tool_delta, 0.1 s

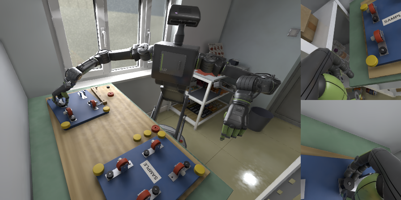R -521 520 727, 0 100 -2, -97 0 -22, 20, tips 14 28 124, 23 63 125, 6 64 124, -10 42 57, -22 41 51. L 330 389 402, 0 100 0, 52 0 85, 14, tips 15 -26 124, 15 -67 125, 6 -43 74, -9 -40 66, -21 -39 59. Base. Camera 565, 4 52 85, 100 -8 0

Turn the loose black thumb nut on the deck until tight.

R500501499499499504501t501499500i500502500m500501500r500500500l500499501 L500499500500500500501t499500500i500500500m500500500r500500500l500500501 B500500500
